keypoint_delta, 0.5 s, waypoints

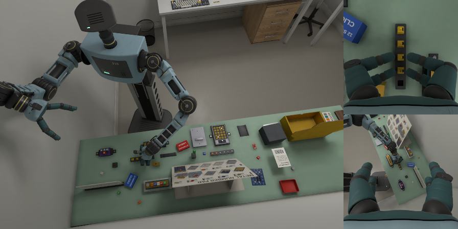R -475 655 310, 63 76 -16, -29 4 -96, 112, tips 19 -66 131, 19 66 131, -19 66 131, -19 -66 131. L -268 1205 302, -48 88 -6, -11 0 99, 19, tips 19 18 109, 19 -18 110, -19 -18 109, -19 18 109. Base. Camera 2055, -6 89 45, 100 6 0

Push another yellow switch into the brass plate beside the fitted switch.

R500500500500500500500500500 L501513500500501494499501503t500500500i500500500m500501500r500499500 B500500500
